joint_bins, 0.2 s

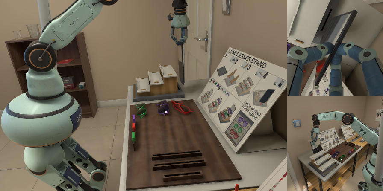R joints -18 41 51 8 76 18, 606 244 279, 3 20 -98, 100 -3 2, 0, tips 0 -11 146, 6 4 145, -4 4 146. Torso joints 276. Base. Camera 386 -872 473, 0 92 -40, 100 -3 -9

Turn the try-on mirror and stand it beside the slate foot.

120 135 121 127 127 130 69 128 128 128 128 128 128 128 128 128 128 128 128 128
